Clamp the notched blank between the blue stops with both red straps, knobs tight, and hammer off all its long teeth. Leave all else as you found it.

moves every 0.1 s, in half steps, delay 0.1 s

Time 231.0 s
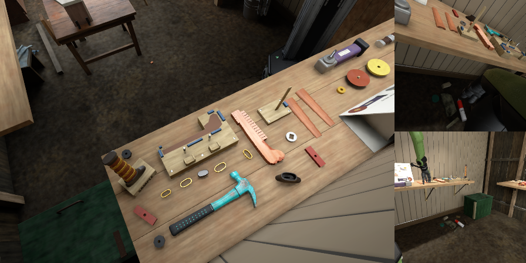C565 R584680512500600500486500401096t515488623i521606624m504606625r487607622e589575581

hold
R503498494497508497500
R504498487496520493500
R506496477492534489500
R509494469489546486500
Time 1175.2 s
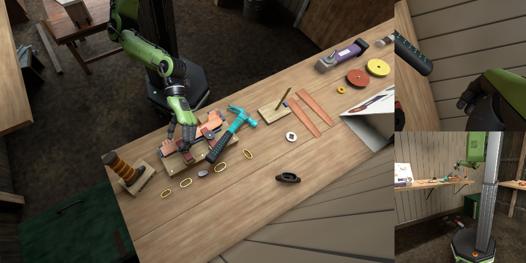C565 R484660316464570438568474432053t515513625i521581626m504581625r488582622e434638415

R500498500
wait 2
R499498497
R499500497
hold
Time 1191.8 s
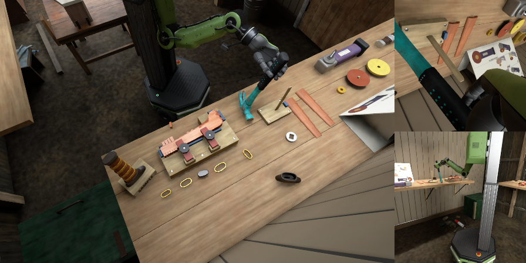C565 R562646371524502403584550522016t516532623i521563625m504563624r488562621e470661434

R468496523498496492500t503531486i499480492m500491497
R473496519498496492500t502520491
R487500506496496495500t500511496i499487495r500498500
R503500495492496498500t500505499i500488496m500500501r500497500
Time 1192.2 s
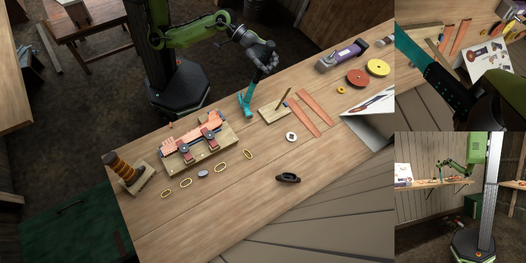C565 R557645375527499404586546523000t516548619i520556623m504554622r488558621e462662433

Rt500501500i501492498r500497500
Rt500498502i501495499m500501502r500497500
Rt499496502i500497500m500502501r500497500
R500500500t499496502i500499500m500502501
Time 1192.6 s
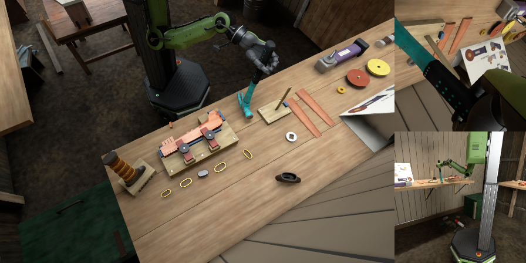C565 R557645374528497404585546523000t515542622i521554624m504555624r488554621e462662433

Rm500501501
Rt500501500m500499500r500501500
Rt501502499i500501500m500499500r500502500
R502500501500500500500t501500499i500503500m500501499r500504500
Rt500498499i500504500m500504499r500505500
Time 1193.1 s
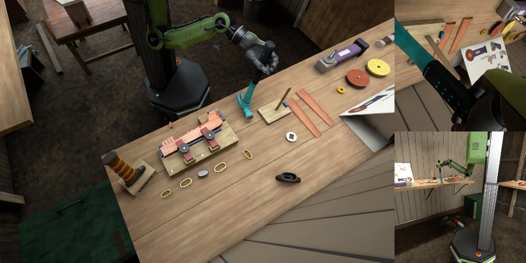C565 R558645374528497404585547523000t515541622i521554624m504556624r488555621e462662433

R500500500t500497500i500505500m500505500r500505500
Rt500497500i500503500
hold
R500500500
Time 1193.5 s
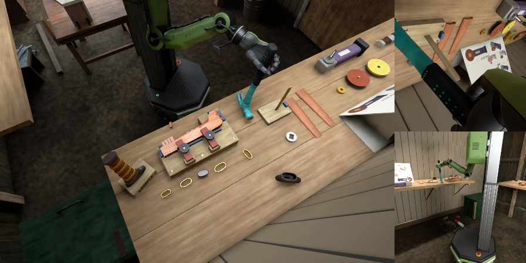C565 R558645374528497404585547523007t515538622i521559624m504561624r488560621e462662433

R501500491504504500500
R501500482507508500500
R503502479509510501500
R503502479511510502500t500501500
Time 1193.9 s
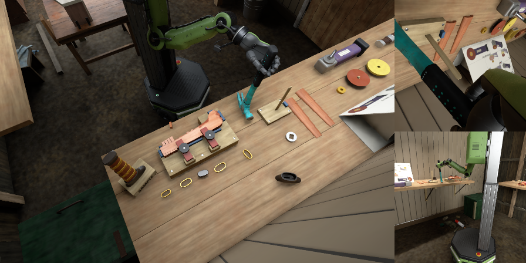C565 R558645371525500403586546522008t516537622i521560624m504561624r488560621e464661432

R502502478511512502500
R502500478511510502500
R503500476509510501500i500499500
R503500476510510499500
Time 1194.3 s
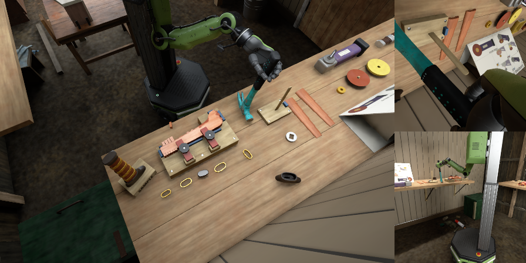C565 R558646366517507402587545519008t516537622i521560624m504561624r488560621e469659430

R502500478511512502500
R503500479511510502500t499497501i500502501m500502501r500504500
R502502480508508502500t499494502i500504501
R501504482508508502500t500494502i500504501m500503501
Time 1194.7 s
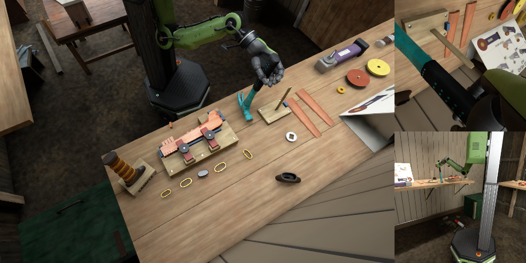C565 R558646362510515402588544515010t515536622i521560624m504562624r488563621e474657429

R503502483507508504500t500495502
R505504484507506504500t500497501
R505504484505506503500
R502504485505506503500
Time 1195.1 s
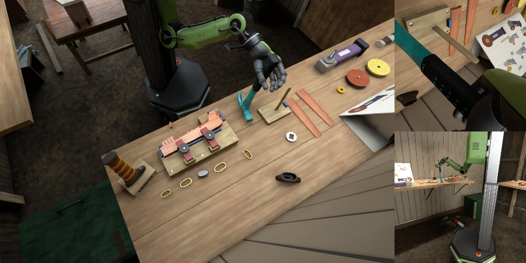C565 R558647358505519402588546513018t515530625i521563625m504564625r488564621e477655428

R502502485507506504500
R502502485507506504500i500501501
hold
hold
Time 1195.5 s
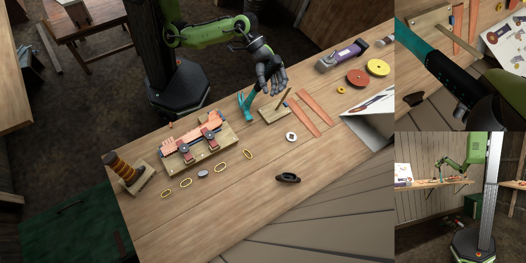C565 R559648355499524403587548511019t515530625i521564626m504564625r488564621e481652427

R500500500
hold
R502500501e505512499
R509500508497496501500
R517500515496492502500
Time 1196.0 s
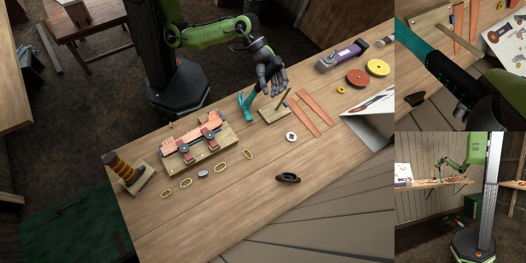C565 R559649355500524403587548512019t515530625i521564626m504564625r488564621e482654427

R520498517496490502500
R519500516496490502500
R512500512
R504500505499498502500
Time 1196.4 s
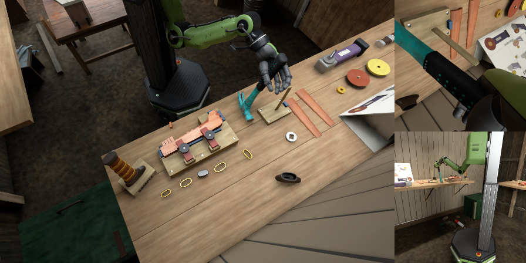C565 R563648358505521402586549515019t515530625i521564626m504564625r488564621e483655429

R495496501
R489492503498500503500
R491492504
R497496501
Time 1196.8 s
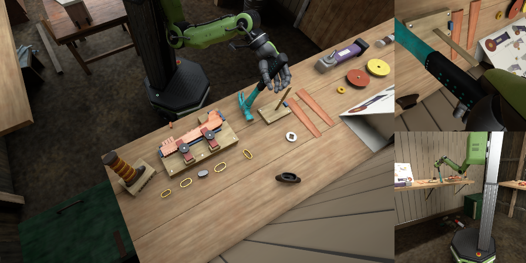C565 R562647359505520402585551515019t515530625i521564626m504564625r488564621e483655429

R499500495502502501500
R497502489503504499500
R495502485503506499500
R494502487503504499500
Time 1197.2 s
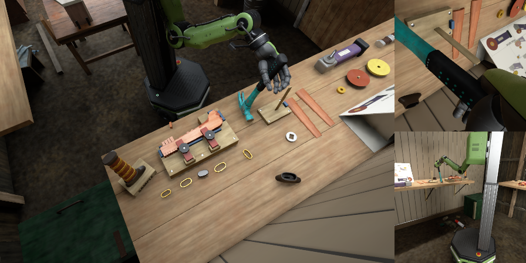C565 R561647357503522402585551514019t515530625i521564626m504564625r488564621e483654428

R497502494
R499502497
hold
hold
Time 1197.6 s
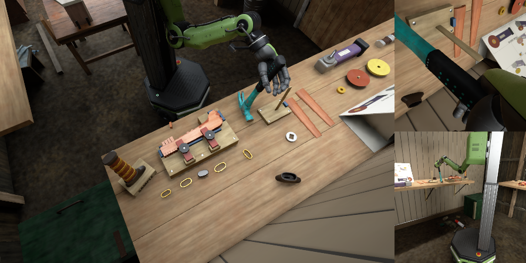C565 R561648356502522402585551513019t515530625i521564626m504564625r488564621e483654427

hold
hold
R493500500502504497500e499512495
R484500500501506494500
R479500497502508492500
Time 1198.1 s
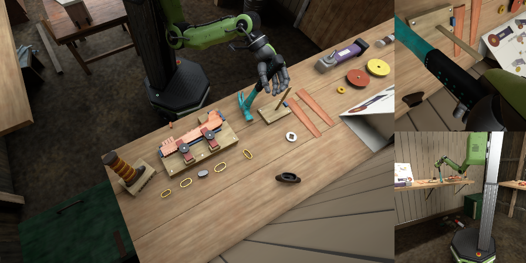C565 R559648356500523403586549512019t515530625i521564626m504564625r488564621e482656427

R479498497502508492500
R478500498502506492500
R480500498500506493500
R479502497500506493500
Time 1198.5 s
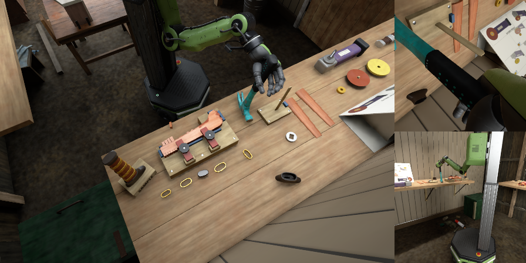C565 R554648355497524403590544508019t515530625i521564626m504564625r488564621e478656425

R480502498501506494500
R480500498501506494500t500499500
R482498499500506493500
R486496501500504493500
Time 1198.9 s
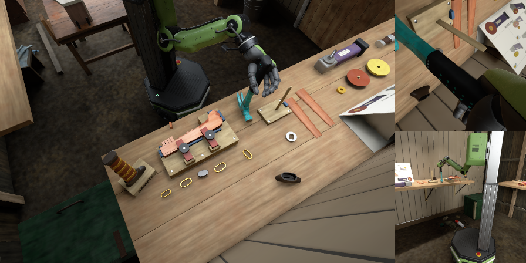C565 R550648355494525403592539504020t515529625i521564626m504564625r488564621e473656424

R487496502499502495500
R490496501497500494500
R492496502497500494500
hold
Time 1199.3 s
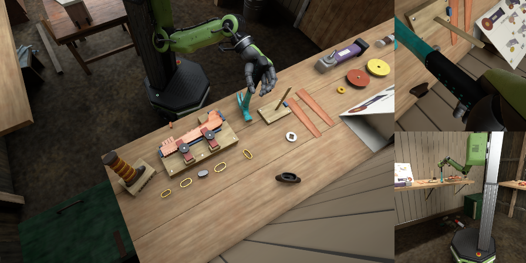C565 R548647355495524403594535503020t515529625i521564626m504564625r488564621e469657423

R499498502
hold
hold
R500498500
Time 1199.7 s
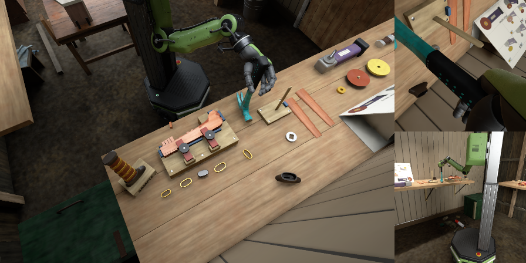C565 R548647355495523403594534503020t515529625i521564626m504564625r488564621e469657423

Rt500497500i500504500m500504501r500504500
Rt500488500i500512500m500512501r500512500
Rt500481500i500519499m500518500r500519500
Rm500515500r500514500
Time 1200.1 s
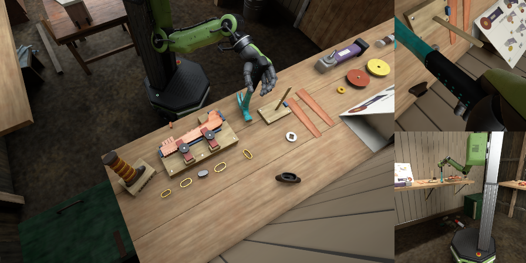C565 R548647355495523403594534503036t515522625i521572626m504572626r488573622e469657423

Rr500509500
hold
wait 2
Rt500497500i500503501m500504500r500503500
Rt500489500i500512501m500512500r500511500
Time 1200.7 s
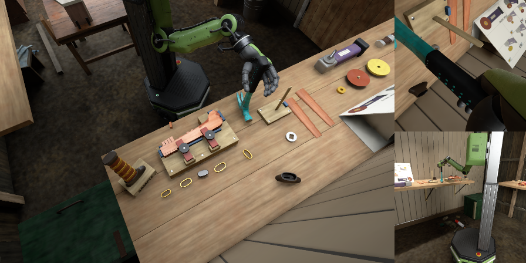C565 R548647355495523403594534503060t515509625i521584625m504584626r488585622e469657423

Rt500481499i500517500m500519499r500519500
Rt500482498i500514499m500518499r500515500
Ri500510498r500509500
Rr500504500
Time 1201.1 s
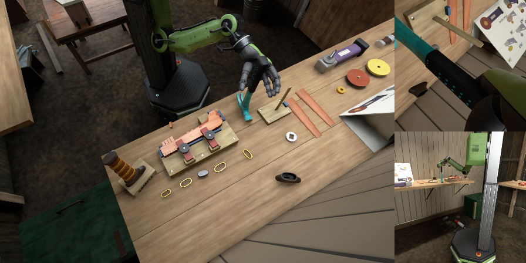C565 R548647355495523403594534503096t515490623i521603625m504604625r487604622e469657423

hold
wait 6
R497502501501500498500
R495502501500500496500
R495502501
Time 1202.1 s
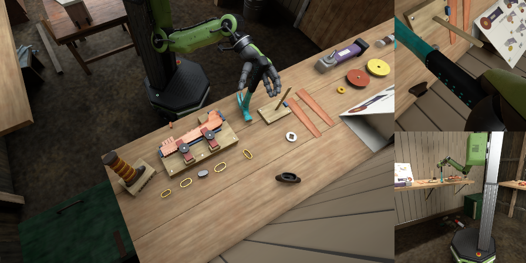C565 R548647355495524403594534503096t515487623i521606624m504607625r487607622e468657423

R496502502
hold
hold
R500500500
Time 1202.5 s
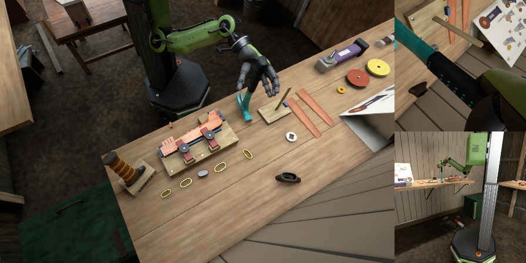C565 R547647356495524403594533503096t515487623i521606624m504607625r487607622e467657423

hold
hold
hold
R500500500t505503501i500502499
Rt532521502i501509496m500507499r500503499
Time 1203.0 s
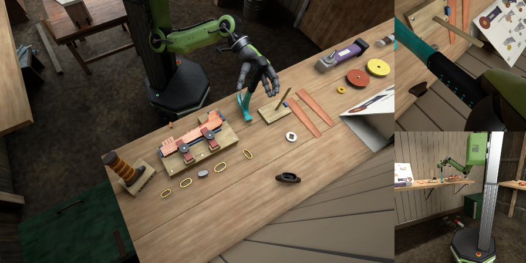C565 R547647355495524403594533503096t515487623i521606624m504607625r487607622e467657423

Rt556552491i503525486m500525494r499512496
Rt553578470i505534476m501532489r497527486
Rt517588455i504527478m501530485r496530480
Rt485567461m501522484r497519486
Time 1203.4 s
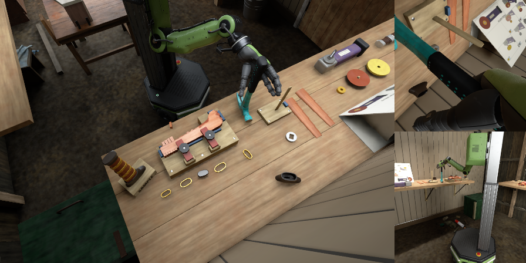C565 R547648355495523403594533503068t579551605i525634608m504636617r485627613e467657423

Rt476538477m500512490r498510491
Rt481522488i501494505m500503497
Rt483511500i499456520m500475517r500492507
Rt479501510i497413503m500419517r502450521
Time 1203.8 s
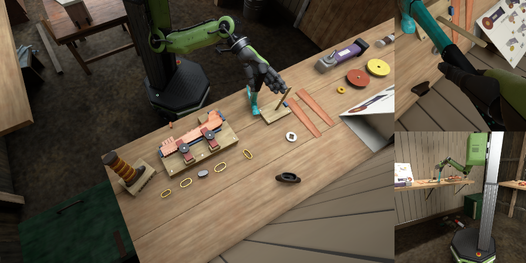C565 R546648355495523403594535503044t579585581i525637605m505650606r483642601e466657423

Rt470490516i497412460m501395477r506406499
Rt461484515i498450444m501424440r507411451
Rt470489507i499487462r504451442
Rt483494502i500500485
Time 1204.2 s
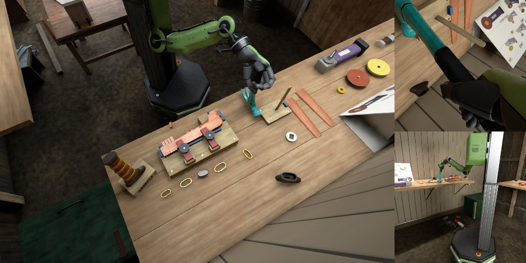C565 R547647355495523403594533503000t543571602i521541575m505540578r490538582e467657423

Rt492497499i500502489m500501489
Ri500504491m500502490r501501490
R496502495499500502500t498498499i499504489m500504491r501501489
Rt501498498i499505489m501504490r501502488
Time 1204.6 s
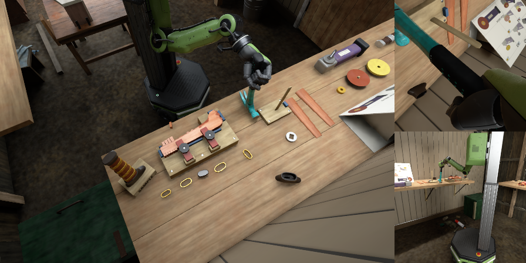C565 R548647356495524403595532503000t533565602i521539571m505538572r490536570e468657423

Rt499499498i500506489m501504488r501502488
Rt499500499i500506488m501505489r501503487
Rt499500499i501507488m501505488r501503486
Ri501507488m501506488r501503486
Ri501508487m501506487r501504485
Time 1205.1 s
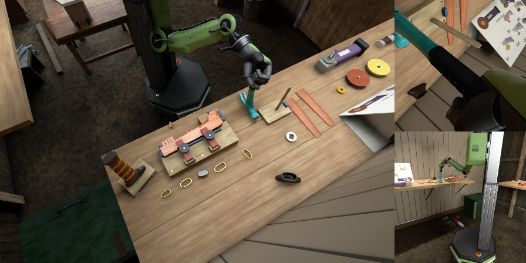C565 R548647356495525403595532503000t534563600i520539570m505538571r490536568e468657423

Rt500500501m501507487r501504484
Rt500500502m501507486r502504484
Rr502504483
Rt500501501i501507487
Rt500502501i500507486r502504482
Rm502507485
R493500496t500503500r502504481
R495496497496500507500t500504498
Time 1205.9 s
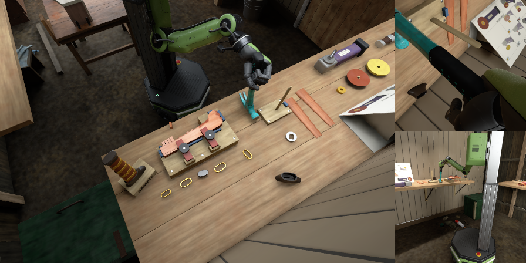C565 R548647356495525403595532503000t535562604i520538569m505538570r490536567e468657423

R499494497497498512500t500505497m501507485r502504480
R509494501499496518500t500505497i501507486m501507484
R518496506498494522500t500505497
R522500510499492525500i500507485
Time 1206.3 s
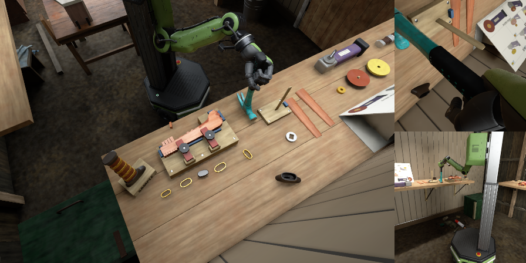C565 R549647356494523403591542505000t536564603i520538569m506537570r490536567e472656424

R523500511502490524500t499505496m501507484
R526502511502490524500r502504480
R526502511502488524500t499506496
R525500512503488523500m501507483
